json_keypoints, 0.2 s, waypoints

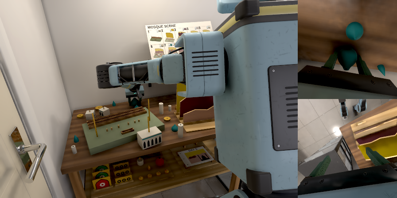R 341 -132 278, 0 0 -100, 0 100 0, 110. L 564 469 17, 34 5 -94, -14 99 1, 54. Base. Camera -487 414 513, 91 -3 -41, -6 -100 -5
{"right": {"points": [340.6, -132.0, 398.5, 340.5, -197.1, 278.5, 340.6, -67.1, 278.4]}, "left": {"points": [522.2, 462.5, 129.7, 558.4, 505.8, 17.5, 568.7, 432.4, 17.0]}, "base": [0.0, 0.0, 0.000]}

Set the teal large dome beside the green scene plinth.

{"left": {"points": [521.9, 462.4, 129.7, 558.8, 501.0, 17.6, 567.7, 437.3, 17.0]}, "base": [-0.1, 0.1, 0.000]}
